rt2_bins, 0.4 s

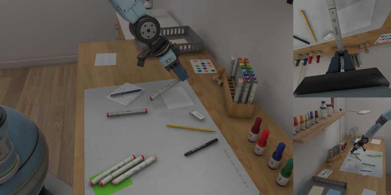R 616 517 149, 47 40 -79, -64 77 1, 15. Camera 918 -178 589, -45 68 -58, 84 55 0

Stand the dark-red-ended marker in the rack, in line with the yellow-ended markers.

0 156 171 152 168 87 122 254
